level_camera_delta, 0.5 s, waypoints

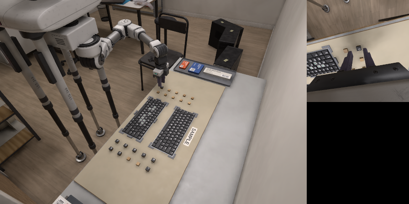R 13 749 910, 1 100 0, 52 0 86, 32. Base. Camera 807, -4 71 70, 100 5 0

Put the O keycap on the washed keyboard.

R502527503500500500500
